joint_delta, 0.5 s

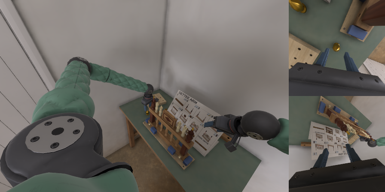R joints 83 32 -91 128 58 -61 72, 596 116 373, 29 51 -81, -56 78 29, 56. L joints 78 73 -110 93 84 -58 115, 666 634 84, -1 0 -100, -100 -5 1, 48. Torso joints 825. Base. Camera 121 70 837, 53 59 -62, 74 -67 0

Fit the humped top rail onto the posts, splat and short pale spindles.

R415574569417550583659500 L499500500499501502498500 T501 B500500500
